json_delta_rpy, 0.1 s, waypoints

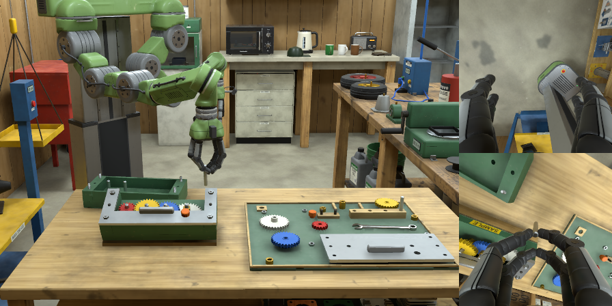R 680 -163 1014, 0 0 -100, 35 94 0, 4, tips 19 -10 146, 18 10 146, -18 6 144, -18 -5 144. L 69 467 944, 0 0 -100, 66 -76 0, 126, tips 18 74 147, 18 -74 147, -18 -74 147, -18 74 147. Base. Camera 1676 -1080 1498, -67 68 -31, 71 70 0

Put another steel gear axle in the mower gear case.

{"right": {"position": {"x": 0.8, "y": 0.8, "z": -0.4}, "rotation": {"roll": -0.4, "pitch": -0.2, "yaw": 0.0}, "grip": 0.00, "thumb": {"thumb_x": 0.0, "thumb_y": 12.8, "thumb_z": -5.9}, "index": {"index_x": 0.0, "index_y": -17.2, "index_z": -8.3}, "middle": {"middle_x": 0.0, "middle_y": -13.1, "middle_z": -6.5}, "ring": {"ring_x": 0.0, "ring_y": 13.6, "ring_z": -7.1}}, "left": {"position": {"x": 0.7, "y": 0.2, "z": -0.2}, "rotation": {"roll": 0.0, "pitch": -0.4, "yaw": -0.4}}, "base": {"forward": -43.3, "left": -37.1, "turn_left": 0.0}}
